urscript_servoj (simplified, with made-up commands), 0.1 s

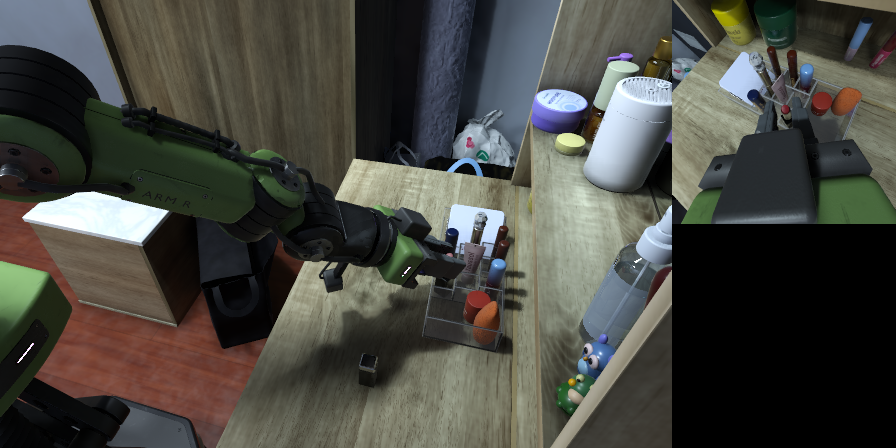R joints -22 63 13 75 0 -12 -15, 608 352 66, 66 48 -57, 59 -81 0, 24. Torso joints 117. Camera 602 -91 516, -24 70 -67, 96 29 -3
servoj([-0.3805, 1.1043, 0.2343, 1.3033, 0.0044, -0.2021, -0.2541])
rq_move(190)
set_torso([0.117])

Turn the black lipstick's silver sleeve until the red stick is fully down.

servoj([-0.2752, 1.1566, 0.1964, 1.1902, -0.3152, -0.0305, -0.4881])
